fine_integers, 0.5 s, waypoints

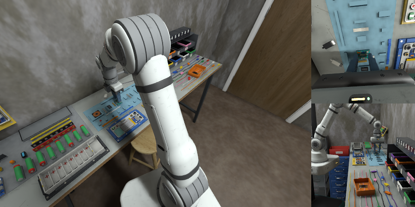R 569 118 36, 0 -1 -100, -92 -39 1, 29. Camera -2 120 557, 63 -26 -73, -38 -92 0
56867,11845,3583,26105,-17323,8,2857

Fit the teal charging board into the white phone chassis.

56809,11679,2074,26054,-17456,8,2858
